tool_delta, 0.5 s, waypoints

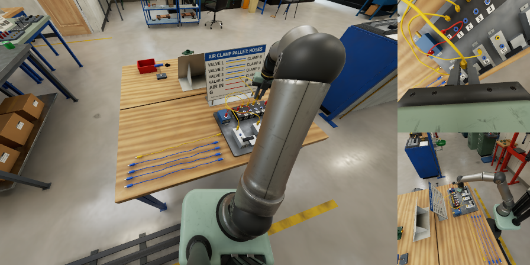R 315 467 562, 0 100 2, 96 1 -27, 13. Base. Head 0 55. Camera 712, 0 82 58, 100 0 0

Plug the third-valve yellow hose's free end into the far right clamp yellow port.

R562684510508549463487 B500500500
